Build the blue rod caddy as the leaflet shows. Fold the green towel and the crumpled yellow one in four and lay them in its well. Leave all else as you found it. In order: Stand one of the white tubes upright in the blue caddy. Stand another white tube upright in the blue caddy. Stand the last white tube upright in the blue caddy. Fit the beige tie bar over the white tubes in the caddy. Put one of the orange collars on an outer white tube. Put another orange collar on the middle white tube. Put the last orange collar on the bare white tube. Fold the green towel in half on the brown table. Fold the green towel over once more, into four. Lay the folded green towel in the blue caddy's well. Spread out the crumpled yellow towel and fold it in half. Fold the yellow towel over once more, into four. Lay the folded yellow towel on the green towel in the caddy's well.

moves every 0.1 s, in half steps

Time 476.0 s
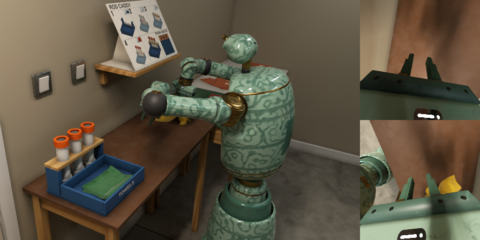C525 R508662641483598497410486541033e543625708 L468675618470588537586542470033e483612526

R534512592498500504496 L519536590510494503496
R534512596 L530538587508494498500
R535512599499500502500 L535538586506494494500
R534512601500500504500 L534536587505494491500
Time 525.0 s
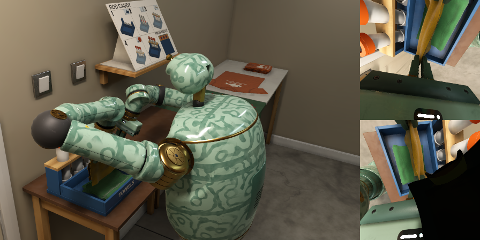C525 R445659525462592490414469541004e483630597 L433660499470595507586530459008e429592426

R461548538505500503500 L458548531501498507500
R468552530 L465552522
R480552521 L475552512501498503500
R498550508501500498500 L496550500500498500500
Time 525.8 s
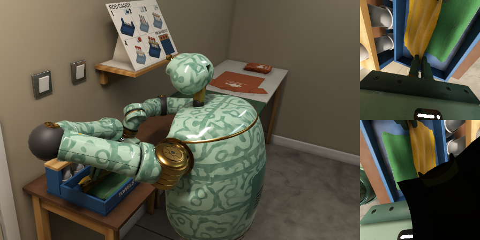C525 R446679527465593489413472541004e487644600 L434680500472596506587528459008e423604433

R545548484496500486500 L540548476493498487500
R542546486495500484500 L539546478492498486500
R536542488494500481500 L534544480492498486500
R529534493495500484500 L524534486493500487500
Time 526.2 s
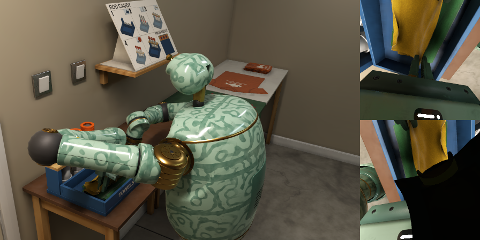C525 R454688523475596485411483542004e489651598 L441689496482598501589517458008e422609434

R520524497497500489520 L515522490494500490516
R512510500 L509510491
hold
R503498499 L503498499
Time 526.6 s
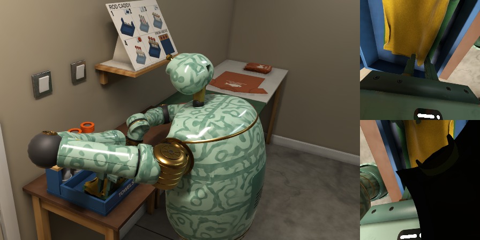C525 R456690523478596484410486542024e491654598 L443691495485599500590514458024e421611434

hold
hold
hold
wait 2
R504492497 L504490497
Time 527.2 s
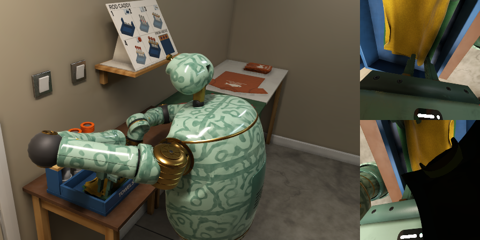C525 R456690523478596484410487542024e490654598 L443691495485599499590513458024e421611435

R505480498500500500506 L506478497500500500506
R503454499499498497500 L505456498498500499500
R502432501497498496508 L503434499497500496508
R503416504498500495500 L497414496497500494500
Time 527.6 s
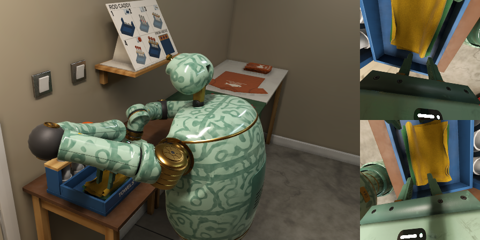C525 R456679523480596483410489542038e488648598 L443680495487599498590511458037e423604433

R508408507498500492508 L500406488497500494509
R523406513 L507406474498500495500
R540412515500500500504 L516412463499500497504
R549416515 L521416454499500502500
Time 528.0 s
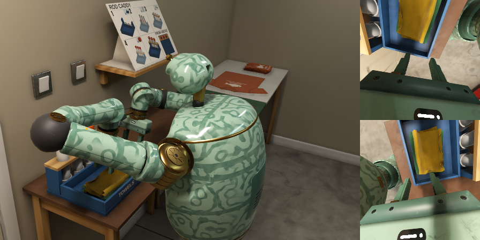C525 R462659526482597482410491542050e486636600 L445660489489599498590509458050e430592423

R548426513502500501500 L522424452501500503500
R537444511502500501500 L516444463
R524462506502500501500 L511464476499500502500
R511482504 L504482489
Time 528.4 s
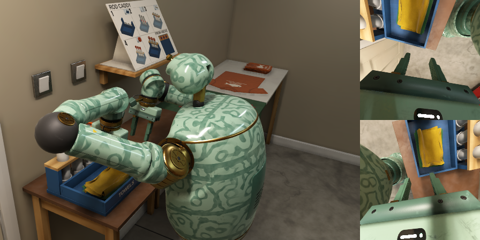C525 R469648528481597483410490542050e486627602 L448649482487599498590511458050e437587413

L502494496
hold
hold
hold
R500494500500500500524 L500494500500500500524
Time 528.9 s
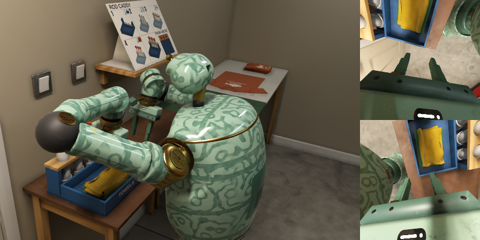C525 R469648528481597483410490542052e486627602 L448649482488599498590510458053e437586413

R500488500500500500540 L500488500500500500540
R500478500500500500531 L502478501500498500531
R503470499500500500520 L503470499500500500520
R503466499 L503466499
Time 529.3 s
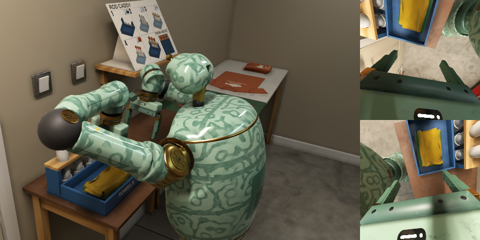C525 R469643528481597483410490542110e486624601 L448644482488599498590510458110e439585412

R501468498 L500468500500500500500
R500474500 L500476500
R500484500 L500484500
R500492500
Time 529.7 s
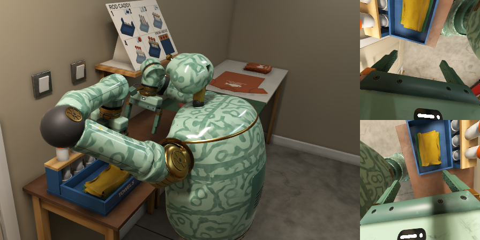C525 R469638528481597483410490542110e485620600 L448639482488599498590510458110e441582412

L503496499
hold
hold
hold
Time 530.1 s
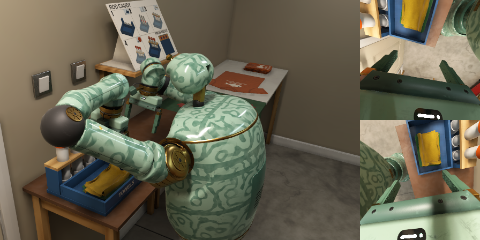C525 R469638528481597483410490542110e485619600 L448639482488599498590510458110e441582412

L500500500
hold
hold
hold
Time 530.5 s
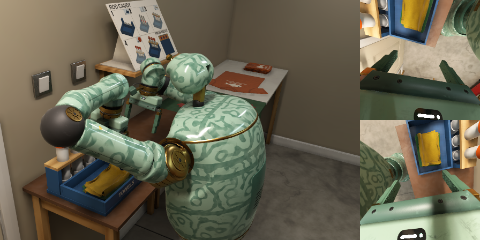C525 R469638528481597483410490542110e485619600 L448639482488599498590510458110e441582412

hold
hold
hold
hold
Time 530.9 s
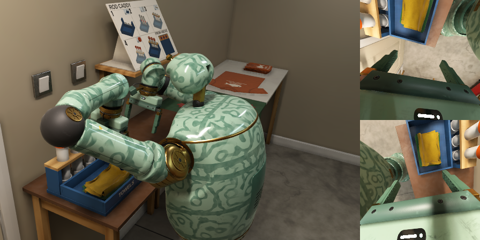C525 R469638528481597483410490542110e485619600 L448639482488599498590510458110e441582412

done
